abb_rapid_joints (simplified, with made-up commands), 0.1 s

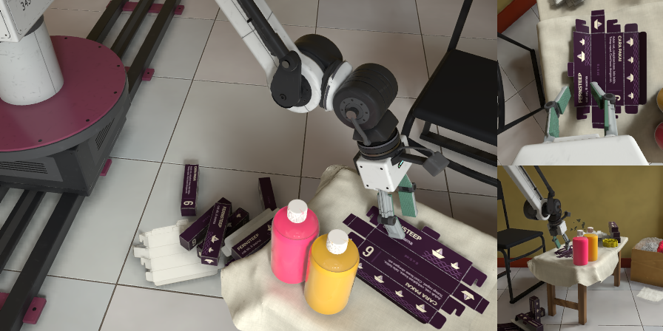R joints 25 79 136 1 65 2, 878 -383 350, 39 -16 -90, -45 -89 -4, 43. Torso joints 17. Camera 699 -933 1028, -11 68 -72, 99 15 -1
MoveAbsJ [24.5,79.4,136.3,1.0,64.8,2.3], v10, fine, tool0;
g_MoveTo 42.6;
Set_torso [16.7];

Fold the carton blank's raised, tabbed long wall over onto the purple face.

MoveAbsJ [24.7,79.3,136.3,1.1,64.9,2.1], v20, fine, tool0;
